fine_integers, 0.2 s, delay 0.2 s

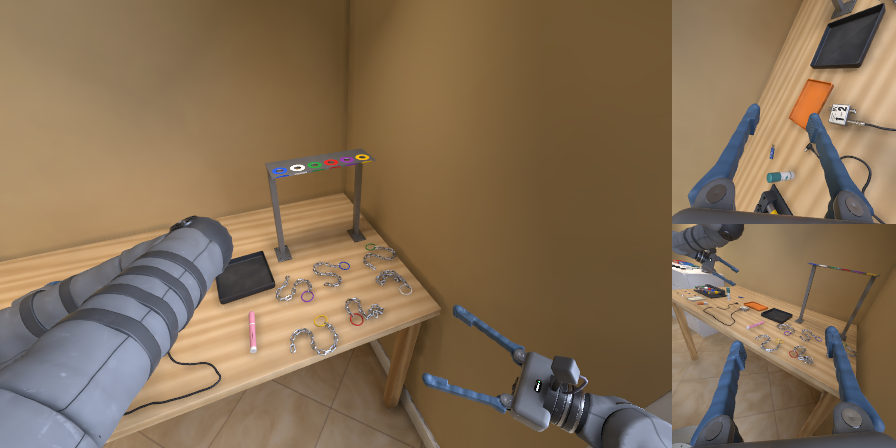R 431 -121 219, 45 88 -12, 86 -39 33, 124. L 434 611 205, 87 19 -46, -30 -53 -79, 75. Camera 106 17 702, 79 16 -59, 20 -98 0
43056,-12079,21868,-15426,-13433,-16742,12400,43450,61139,20522,-20294,9614,-10766,7486

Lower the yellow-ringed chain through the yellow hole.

43037,-12064,21864,-15422,-13436,-16740,12400,46478,58889,20546,-11512,18991,-6225,7486
